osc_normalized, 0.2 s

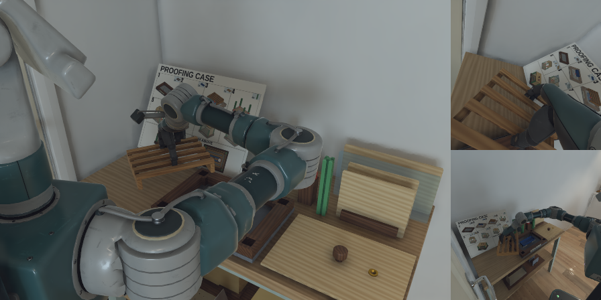R 621 17 119, 0 0 -100, 84 54 0, 81, tips 15 -1 125, 24 94 126, 7 94 125, -10 42 56, -22 42 51. Base. Camera -279 -318 662, 86 17 -49, 19 -98 -1

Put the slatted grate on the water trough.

[-0.125, -0.236, 0.031, 0.007, 0.002, -0.317, -0.37, 0.000, 0.000, 0.000, 0.000, 0.000, 0.000, 0.000, 0.000, 0.000, 0.000, 0.000, 0.000, 0.000, 0.000, 0.000, 0.000, 0.000, 0.000]
